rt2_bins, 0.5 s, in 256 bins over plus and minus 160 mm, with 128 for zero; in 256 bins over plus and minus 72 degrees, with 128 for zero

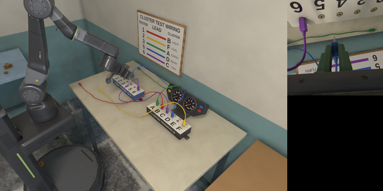R 535 -236 130, 73 4 -68, 6 99 13, 11. Base. Camera -137 -973 761, 57 54 -62, 68 -74 -2

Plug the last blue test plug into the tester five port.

0 127 116 102 116 122 133 254 128 128 128
